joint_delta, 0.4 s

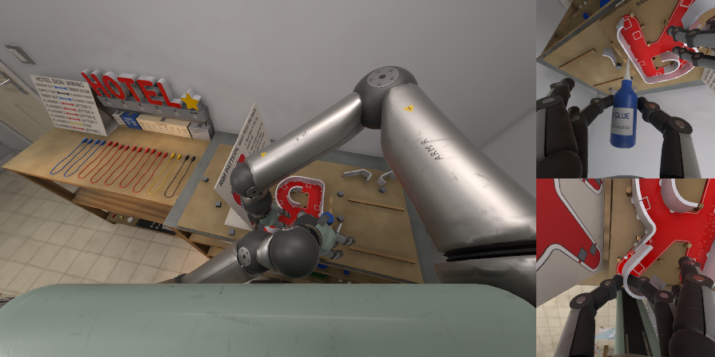R joints 96 -2 -117 114 -71 -11 -63, 371 9 111, 14 -9 -99, -6 -99 8, 0, tips 0 -11 145, 23 80 145, 0 7 146, -23 78 145. L joints 10 1 -64 137 -21 -104 -50, 302 -141 249, 45 -44 -78, 71 71 2, 27, tips 0 23 144, 23 -78 145, 0 -22 147, -23 -78 145. Torso joints 894. Base. Head 0 55. Camera 126 2 730, 57 0 -82, 0 -100 0

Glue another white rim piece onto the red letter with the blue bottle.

R491466510494489505526499t500506498i500500500m500489495r500500500 L499500501500501501498485t500492497i500500500m500513496r500500500 B500500500
